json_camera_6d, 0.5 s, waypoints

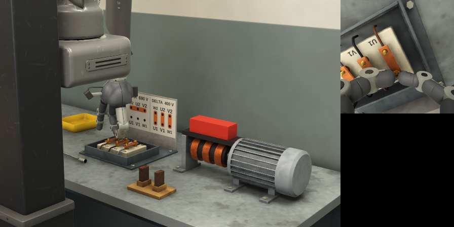R -165 67 1765, -2 96 28, -36 -27 89, 3, tips 0 -15 158, 30 104 171, 0 11 160, -30 104 173. Base. Camera 573, 1 -97 -26
{"arm": {"position": [-0.165, 0.067, 1.765], "rotation": [-0.933, 0.081, -0.351, -0.360, -0.272, 0.893], "gripper": 0.003, "thumb": [0.000, -0.015, 0.158], "index": [0.030, 0.104, 0.171], "middle": [0.000, 0.011, 0.160], "ring": [-0.030, 0.104, 0.173]}, "base": [0.000, 0.000, 0.000]}

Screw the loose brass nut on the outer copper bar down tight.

{"arm": {"position": [-0.165, 0.067, 1.765], "rotation": [-0.972, 0.049, -0.231, -0.235, -0.280, 0.931], "gripper": 0.008, "thumb": [0.000, -0.018, 0.158], "index": [0.030, 0.117, 0.163], "middle": [0.000, 0.014, 0.160], "ring": [-0.030, 0.119, 0.162]}, "base": [0.000, 0.000, 0.000]}
